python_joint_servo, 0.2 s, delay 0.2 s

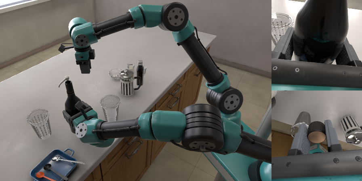R joints 12 25 74 -20 78 -164, 605 -526 260, -1 0 -100, -41 -91 0, 31. L joints -31 67 58 105 38 49, 705 -365 169, 34 -94 -1, -94 -34 0, 75. Camera 740 334 783, -33 -72 -61, -91 41 1
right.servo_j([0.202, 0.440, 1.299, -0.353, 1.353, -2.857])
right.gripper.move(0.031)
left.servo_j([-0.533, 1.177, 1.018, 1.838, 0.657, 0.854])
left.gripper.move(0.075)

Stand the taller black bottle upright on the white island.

right.servo_j([0.296, 0.464, 1.465, -0.378, 1.146, -2.782])
right.gripper.move(0.000)
left.servo_j([-0.533, 1.176, 1.017, 1.840, 0.659, 0.854])
left.gripper.move(0.065)
